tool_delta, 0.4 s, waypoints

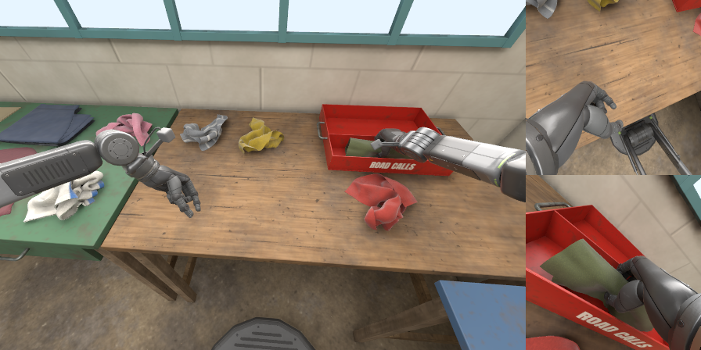R 417 536 586, 7 96 26, 5 -26 96, 16, tips 17 31 123, 21 64 124, 4 61 123, -13 61 120, -28 65 109. L -182 480 306, 47 64 -60, -15 -62 -77, 15, tips 15 -26 125, 15 -68 126, 6 -44 74, -10 -40 66, -21 -39 59. Base. Head 4 46. Camera 1378, 0 75 66, 100 0 0

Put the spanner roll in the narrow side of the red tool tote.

R500493502517500499485t500520493i500491498m500499500r500500500l501498500 L500500500500500500499t500500500i499500500m500501499r500500500l500500500 B500500500 E500500
